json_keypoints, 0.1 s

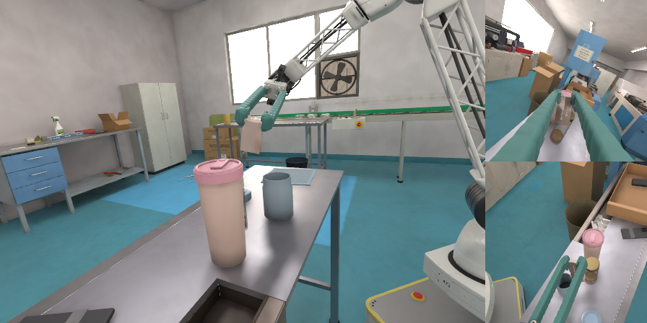R 752 -188 291, 56 79 -24, 82 -49 29, 37. Camera 964 440 348, -25 -93 -25, -96 28 -9
{"arm": {"points": [685.4, -283.2, 320.4, 729.0, -174.2, 282.6, 775.8, -202.0, 299.4]}}

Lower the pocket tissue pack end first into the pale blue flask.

{"arm": {"points": [645.0, -273.8, 292.0, 696.3, -164.4, 267.7, 740.8, -197.8, 276.7]}}
